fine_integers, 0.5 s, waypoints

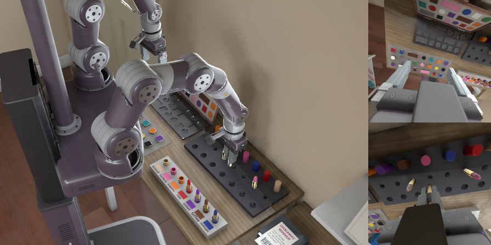R 450 -102 76, 0 0 -100, 28 -96 0, 13. L 294 275 253, 0 0 -100, 35 -94 0, 94. Base. Camera -28 -1000 1260, 23 67 -71, 94 -33 -1
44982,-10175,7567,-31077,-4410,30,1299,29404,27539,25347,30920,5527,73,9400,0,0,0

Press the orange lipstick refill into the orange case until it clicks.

31388,-10450,9499,-31100,-4280,147,0,29372,27530,25366,30927,5530,91,9400,4,2,0
